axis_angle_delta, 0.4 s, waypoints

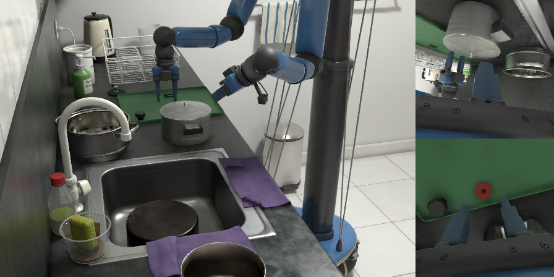R 543 11 985, 0 1 -100, -99 11 0, 49. L 432 308 1085, 49 -59 -64, 76 65 0, 0. Base. Camera 806 1721 1630, -21 -88 -43, -97 24 -1

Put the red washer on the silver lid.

right position: 0.1 -0.5 -6.7; rotation: 0.00 0.03 1.00 1.9
left position: 0.0 0.0 0.0; gripper: 0.0
base: 0.0 0.0 0.0
